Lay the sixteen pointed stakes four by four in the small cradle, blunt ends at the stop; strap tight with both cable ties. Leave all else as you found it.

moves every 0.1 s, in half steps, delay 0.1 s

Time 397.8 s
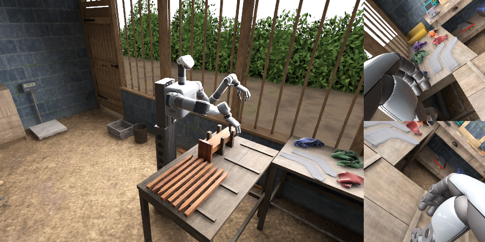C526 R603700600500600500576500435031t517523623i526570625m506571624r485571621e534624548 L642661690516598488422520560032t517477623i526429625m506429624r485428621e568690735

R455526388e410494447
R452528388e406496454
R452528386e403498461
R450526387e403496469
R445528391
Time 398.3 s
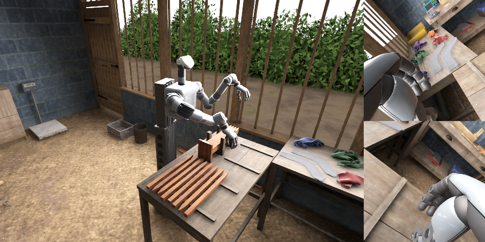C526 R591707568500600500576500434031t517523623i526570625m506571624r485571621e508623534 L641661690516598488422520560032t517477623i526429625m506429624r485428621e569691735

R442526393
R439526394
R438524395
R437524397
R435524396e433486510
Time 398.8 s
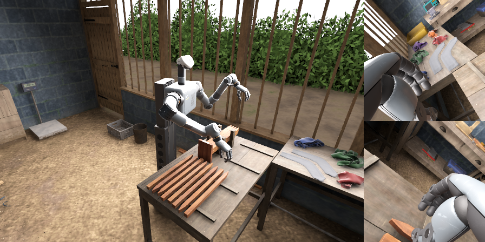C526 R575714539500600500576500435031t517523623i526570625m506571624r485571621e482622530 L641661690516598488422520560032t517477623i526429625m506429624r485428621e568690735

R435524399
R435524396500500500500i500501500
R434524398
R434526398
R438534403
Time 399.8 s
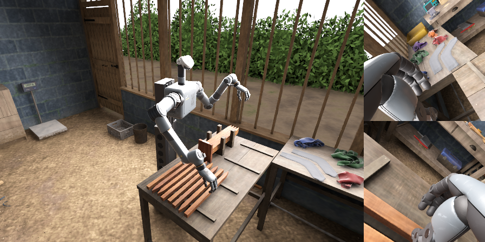C526 R546735493500600500576500435032t517523623i526571625m506571624r485571621e466625532 L641661690516598488422520560032t517477623i526429625m506429624r485428621e569690735

R499508502
hold
hold
R500514500
R501528503
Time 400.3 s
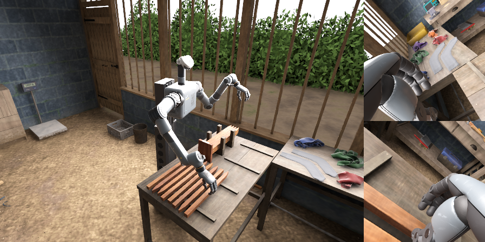C526 R546738494500600500576500435032t517523623i526571625m506571624r485571621e467628532 L641661690516598488422520560032t517477623i526429625m506429624r485428621e569690735

R502532501
R505526496
R504514498
R501504498
hold
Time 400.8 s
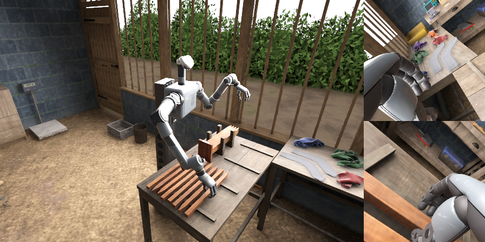C526 R547744493500600500576500435033t517522623i526571625m506571624r485571621e469633531 L641661690516598488422520560032t517477623i526429625m506429624r485428621e569690735

Rt500500501
Rt500502500i500497500m500498500r500497500
Rt500507500i499491500m500492500r501491500
Ri499494500m500494501r500495500
Rt501509498i500497499m500500499
Rt502520494i500493497m500499498
Rt504531488i499485494m500495497r500499500
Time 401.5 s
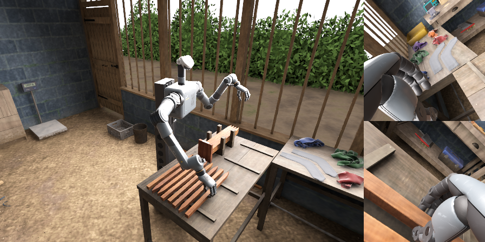C526 R547744493500600500576500435023t516527624i525566625m506566625r486565621e469633531 L641661690516598488422520560032t517477623i526429625m506429624r485428621e569690735

Rt504530487i499482493m500493497r501493498
Rt504531487i498479492m500490497r501492497
hold
hold
R500494500
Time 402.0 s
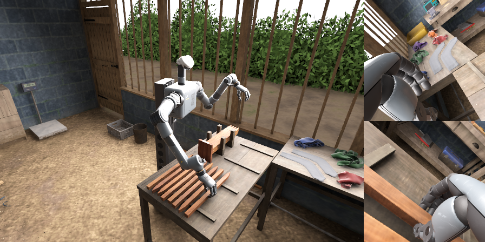C526 R547744493500600500576500435019t517530623i525566624m506566623r486565621e469634531 L641661690516598488422520560032t517477623i526429625m506429624r485428621e569690735

R501476503e502476501
R504454508
R518436527
R531428550
R546436574
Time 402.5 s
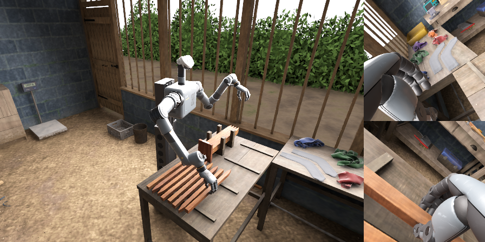C526 R549736496500600500576500435019t517530623i525566624m506566623r486565620e468626532 L641661690516598488422520560032t517477623i526429625m506429624r485428621e568690735

R555454590500502500500
R561464596
R562466595
R563464596e539496492
R562466597e549496492
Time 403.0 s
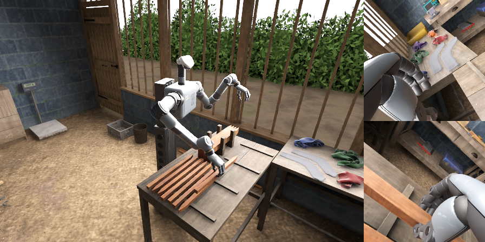C526 R563723519500600500575500434019t517530623i525566624m506565623r486565620e471622532 L641661690516598488422520560032t517477623i526429625m506429624r485428621e568690735

R562466597e558500493
R562466597501500498500e561504495
R562464597e570502499
R560466598e580498503
R557466601
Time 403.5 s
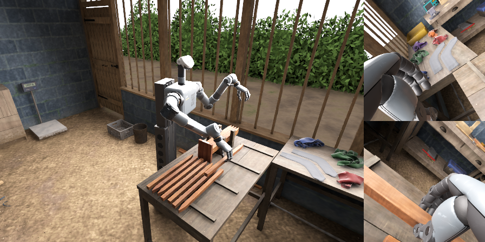C526 R580714546500600500575500434019t517530623i525566624m506565623r486565620e487622530 L641661690516598488422520560032t517477623i526429625m506429624r485428621e569691735

R553468603
R548470604
R547470606e591498530
R546472608e592494535
R544472607e591498544
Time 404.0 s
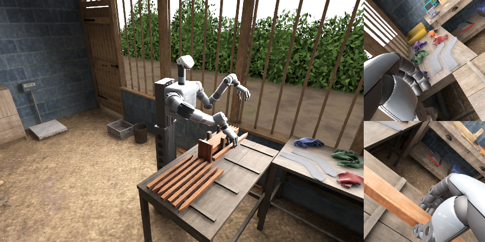C526 R594705574500600500576500435019t517530623i525566624m506565623r486565620e511623535 L641661690516598488422520560032t517477623i526429625m506429624r485428621e569690735

R544472607e590498553
R540472609e583502556
R526474612e575500560
R507480615503498499500t503532486i498480493r500495499e565498561
R479486611501496498500
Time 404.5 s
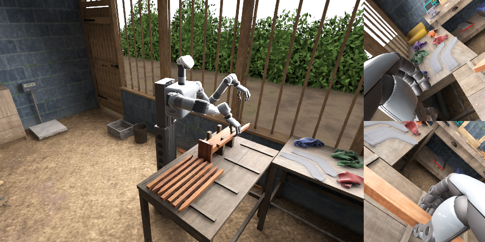C526 R605698604500600500576500435019t517530623i525566624m506565623r486565620e535622549 L641661690516598488422520560032t517477623i526429625m506429624r485428621e569690735

R455494607500496500500
R440510600500496500500
R437528590500496500500e539520550
R445552571502496501500e533530551
R455566552e525540541
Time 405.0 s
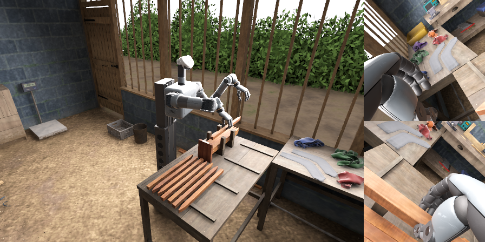C526 R593700632500600500578500437019t516530623i525565624m506566624r486565621e547626564 L641661690516598488422520560032t517477623i526429625m506429624r485428621e569690735

R469562532e520538531
R479546517e512528522
R488522507
hold
Rr501493498
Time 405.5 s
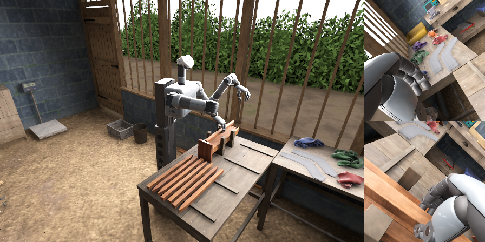C526 R585713640500600500578500438019t516530623i525565624m506566624r486565621e552634572 L641661690516598488422520560032t517477623i526429625m506429624r485428621e568690735

hold
R500500500
R490508501
R481516499500502500500
R474520499500504500500
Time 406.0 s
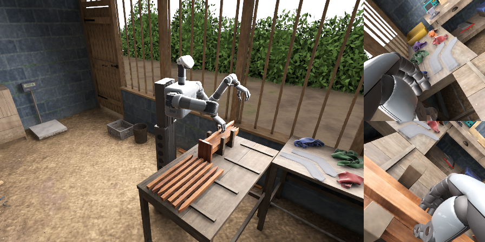C526 R584715640500600501578501438019t516530623i525565624m506566624r486565621e552634571 L641661690516598488422520560032t517477623i526429625m506429624r485428621e568690735

R474522499
R480520501501502498500
R486516500
R493508500500500500500
hold
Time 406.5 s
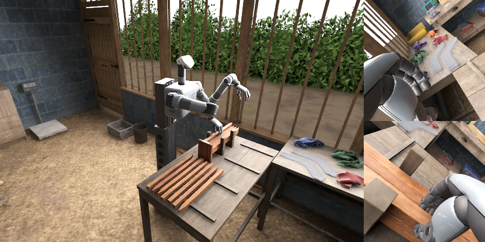C526 R579720640501600501577500436019t516530623i525565624m506566624r486565621e552638572 L641661690516598488422520560032t517477623i526429625m506429624r485428621e568690735

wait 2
R497500498t501517495i499490497m500496499r500497499
Rt499500500i500499500m500499500r500499500
R496498499t500499500i500501500m500501500r500501500
Rt500499500i500502500m500502500r500502500
Rt500499500i500502500m500502500r500502500
Rt500498500i500502500m500502500r500503500
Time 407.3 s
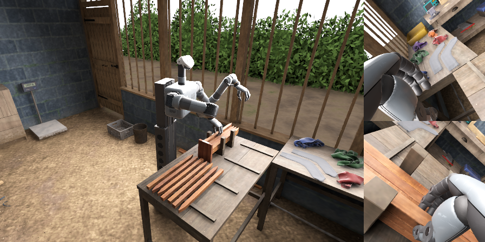C526 R579720640500600501577500436024t516528623i525568625m506568624r486567621e552638572 L641661690516598488422520560032t517477623i526429625m506429624r485428621e568690735

R500498500t500497500i500503500m500504500r500504500
R500494500m500503500r500502500
R500476500t500496500i500501500m500501500r500502500
R501454498500502500500m500499500e498472492
R508428491m500499500e494458484 Le501502498
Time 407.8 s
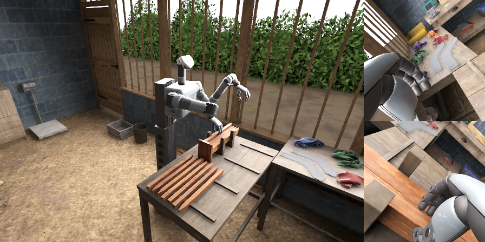C526 R579716640500600501577500436031t516524623i526571625m506571624r485571621e552637571 L641661690516598488422520560032t517477623i526429625m506429624r485428621e568690735

R518412481499502502500e486452471
R542420456497502501500e476454460
R562442433e467460452
R575468420500502500500e464470449
R578490413e463484451
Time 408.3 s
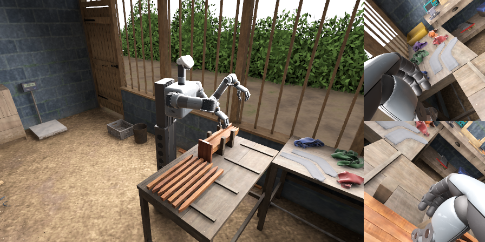C526 R589698629500600500576500435032t516523623i526571625m506570624r485571621e547625562 L641661690516598488422520560032t517477623i526429625m506429624r485428621e569690735

R569502404e460494452
R553508396e454494450
R523512390
R494518387
R468524390e419500438
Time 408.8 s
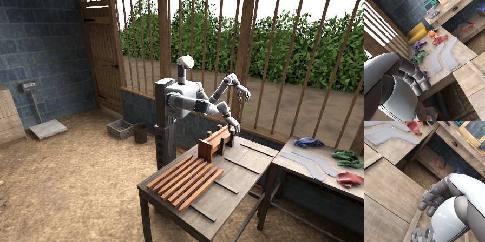C526 R602699601499600500575500434032t516523623i526571625m506570624r485571621e534623548 L641661690516598488422520560032t517477623i526429625m506429624r485428621e569691735

R453526391e409496441
R448526398e406498449
R447528397e404502460
R445528398e403500469
R443526399e401496475
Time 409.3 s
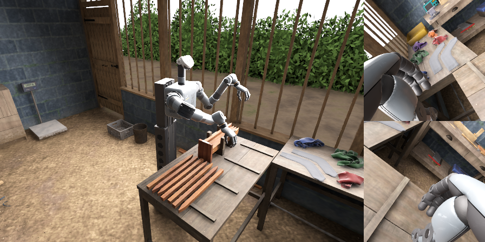C526 R590707572500600500575500434032t516523623i526571625m506570624r485571621e509623534 L641661690516598488422520560032t517477623i526429625m506429624r485428621e569691735

R439526401e403494483
R433526402
R431526405
R430524407
R429526409
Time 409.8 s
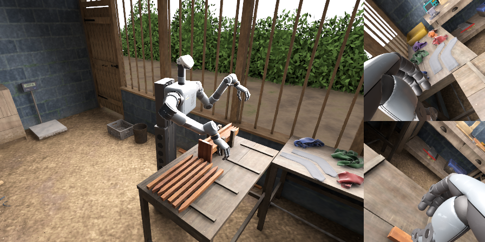C526 R572714545500600500575500434032t516523623i526571625m506570624r485571621e482622530 L641661690516598488422520560032t517477623i526429625m506429624r485428621e568690735

R429526409
R427526408
R429526409
R429530409
R431534413
